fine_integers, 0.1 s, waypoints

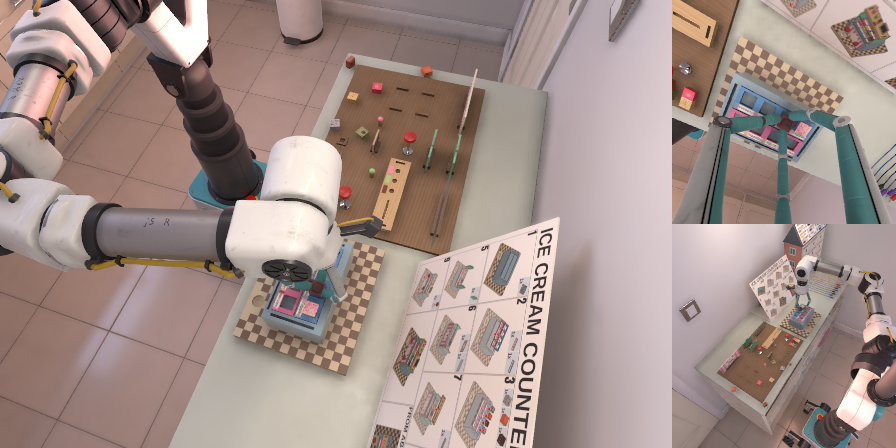R 552 -416 963, -1 -2 -100, 5 -100 2, 18, tips 0 -12 198, 15 7 199, -16 7 199. Base. Camera 695 -618 1615, -22 43 -88, 92 39 -4
55159,-41604,96320,31203,776,-134,1763,0,-1214,19759,1499,667,19892,-1575,665,19885,0,0,0

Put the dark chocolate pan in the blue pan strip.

55171,-41422,96164,31206,779,-131,368,0,-1182,19739,726,479,19707,-689,471,19596,0,-10,0
